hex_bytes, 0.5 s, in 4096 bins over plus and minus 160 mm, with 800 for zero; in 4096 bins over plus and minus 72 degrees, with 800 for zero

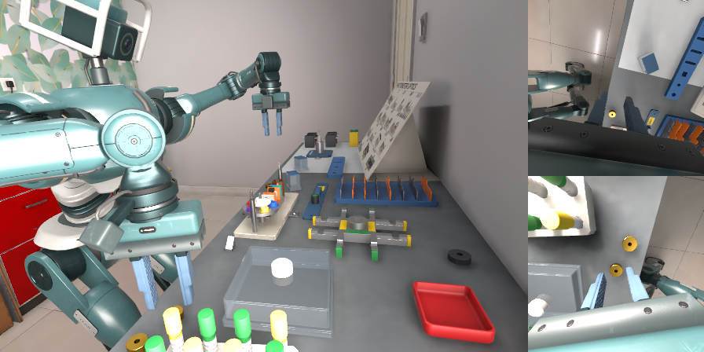R -144 250 328, 1 100 0, -100 1 -7, 36. L 18 143 960, -1 100 1, 95 1 -30, 30. Base. Camera 290, -2 29 96, 100 8 0

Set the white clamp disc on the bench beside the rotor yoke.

4BB65150D7FA807891B4A800800800800800800BAB800800800
